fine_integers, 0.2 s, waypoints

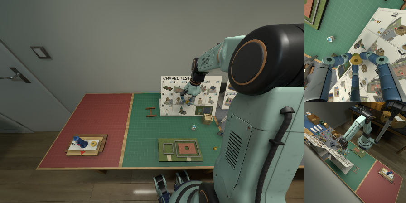R 424 -168 165, -1 0 -100, 98 -21 -1, 23, tips 0 -18 146, 18 11 146, -17 10 146. Base. Camera 52 187 656, 65 -19 -73, -28 -96 0
42378,-16760,16494,-24394,-19727,112,2325,0,-1803,14638,1818,1059,14638,-1698,1020,14638,0,0,0

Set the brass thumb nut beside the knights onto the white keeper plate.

42334,-16756,16533,-24393,-19725,82,829,0,-947,14255,691,457,14102,-623,318,14154,104,3189,683
